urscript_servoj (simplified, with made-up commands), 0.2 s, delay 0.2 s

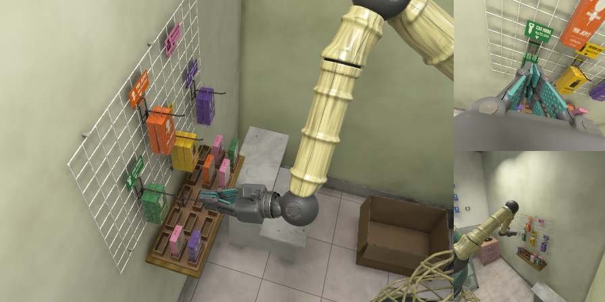R joints 127 13 36 116 35 73 -42, 834 -69 395, 92 -21 -33, -23 -97 0, 2. Torso joints 781. Base. Camera 740 496 1301, 5 -62 -78, -100 -8 0
servoj([2.2137, 0.2209, 0.6280, 2.0253, 0.6182, 1.2711, -0.7334])
rq_move(249)
set_torso([0.781])
set_base([0.000, 0.000, 0.0000])

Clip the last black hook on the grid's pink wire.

servoj([2.3764, 0.3955, 0.5523, 2.1424, 0.5995, 1.1812, -0.8064])
rq_move(255)
set_base([0.000, 0.000, -0.0002])
